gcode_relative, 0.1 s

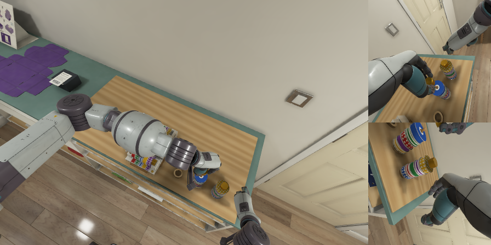R 552 -499 123, 27 -48 -84, 87 49 0, 73, tips 21 11 153, 29 105 155, 6 105 155. L 581 -263 213, 1 -2 -100, -72 70 -2, 25, tips 21 -35 153, 30 -80 155, 6 -80 155. Base. Camera 280 -222 944, 55 16 -82, 42 -90 10

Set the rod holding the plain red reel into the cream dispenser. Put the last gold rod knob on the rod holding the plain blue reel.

T2 G91 G1 X0.0 Y0.0 Z0.0 A0.0 B0.0 C0.0 S9.0
T2 M100 (index) 0.6 1.1 -0.1
